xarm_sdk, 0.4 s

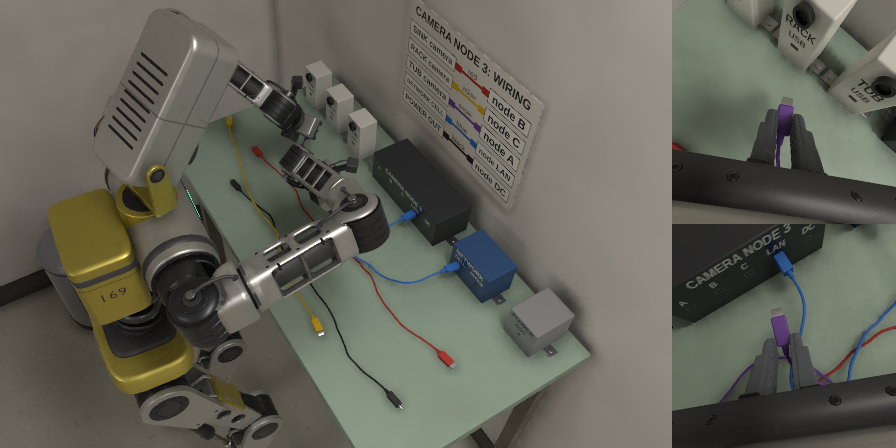R 468 34 87, 58 -15 -80, -25 -97 0, 15. L 480 301 86, 48 32 -81, 56 -83 0, 15. Base. Camera -14 -808 1222, 29 56 -78, 89 -45 1
right.set_servo_cartesian([467.6, 33.9, 86.7, 180.0, -36.6, -14.6])
right.set_gripper_position(113)
left.set_servo_cartesian([480.3, 301.2, 85.7, -180.0, -35.6, 33.9])
left.set_gripper_position(113)
base.move(0.0, 0.0, 0.0)

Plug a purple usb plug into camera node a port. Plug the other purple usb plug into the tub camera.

right.set_servo_cartesian([483.0, 86.6, 79.4, 179.7, -36.6, -3.6])
right.set_gripper_position(0)
left.set_servo_cartesian([497.1, 293.7, 71.4, -180.5, -35.7, 16.7])
left.set_gripper_position(0)
base.move(-0.1, 0.1, 0.0)
